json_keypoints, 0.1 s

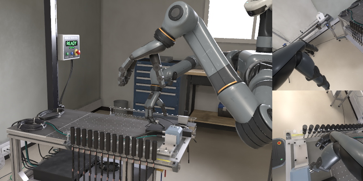R 475 -135 138, -40 -18 -90, 65 63 -42, 56, tips 17 10 124, 27 83 125, 6 83 124, -13 41 67. L 462 393 414, 0 0 -100, -100 0 0, 96, tips 17 13 122, 29 -106 123, 6 -107 125, -18 -107 121. Base. Camera 299 1212 570, 21 -95 -21, -97 -22 3
{"right": {"points": [523.9, -113.1, 245.1, 450.6, -159.0, 153.6, 500.0, -110.8, 121.5], "thumb": [16.7, 10.3, 123.9], "index": [26.9, 83.1, 124.7], "middle": [5.6, 82.9, 124.4], "ring": [-13.1, 40.5, 66.6]}, "left": {"points": [461.5, 393.3, 534.2, 403.5, 393.2, 414.2, 519.5, 393.2, 414.2], "thumb": [16.8, 12.6, 122.0], "index": [29.1, -106.0, 123.5], "middle": [5.6, -106.9, 124.6], "ring": [-18.0, -107.0, 121.0]}, "base": [0.0, 0.0, 0.000]}

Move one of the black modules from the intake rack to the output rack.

{"right": {"points": [506.6, -66.1, 238.2, 456.8, -115.0, 133.4, 494.5, -51.7, 113.7], "thumb": [16.9, 10.4, 124.0], "index": [26.8, 83.8, 124.7], "middle": [5.6, 83.7, 124.6], "ring": [-13.1, 40.5, 66.1]}, "left": {"points": [461.7, 393.3, 534.0, 403.7, 393.3, 414.0, 519.7, 393.2, 414.0]}}
